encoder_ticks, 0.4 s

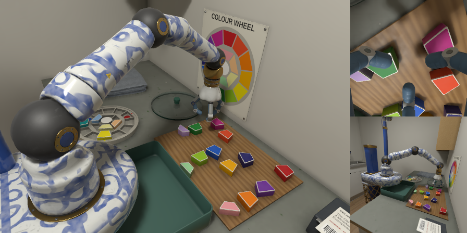R joints -28 63 -18 62 18 58 71, 626 197 68, -1 -1 -100, 48 -88 0, 47, tips 0 -31 133, 27 16 133, -27 16 133. Torso joints 583. Base. Camera 71 -413 614, 45 69 -56, 85 -53 3
1729,2766,1848,2754,2257,2711,2859,47,0,-31,133,27,16,133,-27,16,133,583,0,0,2048

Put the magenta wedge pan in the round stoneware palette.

1785,2874,1847,2562,2260,2777,2869,47,0,-32,133,27,16,133,-27,16,133,583,0,0,2048
